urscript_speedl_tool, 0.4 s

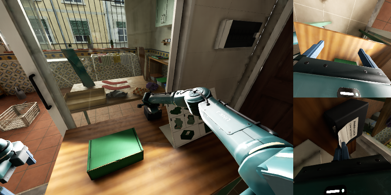R 71 477 648, 30 79 54, -31 -45 83, 0. L -427 422 177, 0 100 -1, -39 1 92, 110. Base. Camera 582, 0 50 87, 100 0 0

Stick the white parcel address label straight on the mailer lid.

speedl(in_tool([-0.038, 0.072, -0.069, 0.00, 0.00, 0.00]), a=5) # right
rq_move(255) # right
speedl(in_tool([0.000, 0.000, 0.000, 0.00, 0.00, 0.00]), a=5) # left
rq_move(0) # left
set_base([0.000, 0.000, 0.000])
